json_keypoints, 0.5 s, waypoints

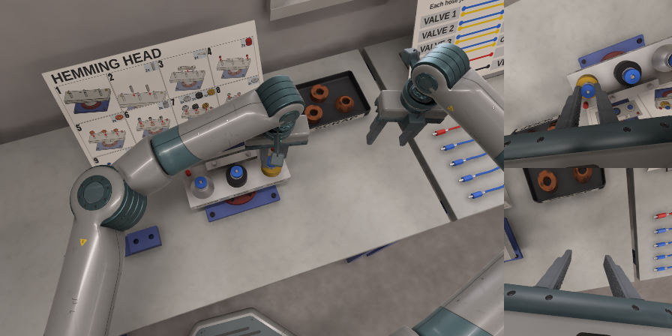R 538 -499 184, 1 0 -100, -27 -96 0, 66. L 563 -229 148, 0 0 -100, 13 99 0, 26. Base. Camera 234 -95 959, 37 -9 -93, -24 -97 0
{"right": {"points": [537.3, -498.7, 304.4, 549.7, -457.4, 184.5, 526.3, -539.8, 184.2]}, "left": {"points": [563.2, -229.1, 267.7, 565.8, -206.3, 147.7, 559.8, -252.2, 147.8]}, "base": [0.0, 0.0, 0.000]}

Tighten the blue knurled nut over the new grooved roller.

{"right": {"points": [537.4, -498.7, 304.2, 549.7, -457.6, 184.3, 526.4, -539.9, 184.2]}, "left": {"points": [562.6, -228.9, 270.5, 567.7, -198.3, 150.5, 558.5, -259.9, 150.5]}, "base": [0.0, -0.1, 0.000]}
